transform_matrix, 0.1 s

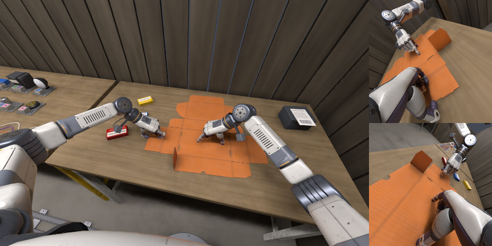R 543 -38 13, 1 1 -100, -5 100 1, 72, tips 15 -14 122, 15 102 125, 6 44 75, -10 40 67, -21 39 60. L 525 238 -1, 1 -6 -100, -5 100 -6, 31, tips 16 -15 108, 16 -77 107, 6 -43 74, -10 -40 66, -22 -39 59. Base. Camera 124 15 592, 66 11 -74, 17 -99 0
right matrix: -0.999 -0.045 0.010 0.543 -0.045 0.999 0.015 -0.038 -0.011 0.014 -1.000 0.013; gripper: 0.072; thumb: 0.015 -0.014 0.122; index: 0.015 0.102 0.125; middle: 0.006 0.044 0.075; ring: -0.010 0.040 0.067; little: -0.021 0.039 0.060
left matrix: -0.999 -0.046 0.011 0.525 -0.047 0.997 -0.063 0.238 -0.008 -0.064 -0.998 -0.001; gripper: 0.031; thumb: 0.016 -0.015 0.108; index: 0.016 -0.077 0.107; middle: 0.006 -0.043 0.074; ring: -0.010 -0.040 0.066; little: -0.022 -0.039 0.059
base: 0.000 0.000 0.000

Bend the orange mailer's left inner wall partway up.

right matrix: -0.999 -0.040 0.000 0.542 -0.040 0.999 0.001 -0.042 0.000 0.001 -1.000 0.000; gripper: 0.057; thumb: 0.018 -0.008 0.123; index: 0.016 0.091 0.127
left matrix: -0.999 -0.045 0.008 0.526 -0.046 0.997 -0.069 0.230 -0.005 -0.070 -0.998 0.016; gripper: 0.030; thumb: 0.016 -0.016 0.107; index: 0.016 -0.078 0.107; middle: 0.006 -0.044 0.074; little: -0.021 -0.039 0.059
